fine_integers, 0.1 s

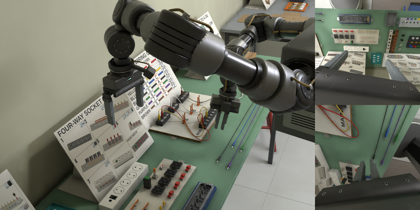R 430 -27 123, 7 27 -96, -82 -53 -21, 15. L 450 470 429, 0 0 -100, 0 100 0, 110. Base. Camera -252 1170 998, 56 -67 -49, -78 -62 -5
43012,-2671,12345,-25305,13501,907,1485,45009,47042,42922,3,-31415,-1,11000,0,0,0

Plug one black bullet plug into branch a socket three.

41899,-1284,11608,-24129,15004,2636,1485,44998,47034,42906,4,-31414,-4,11000,1,-1,-3
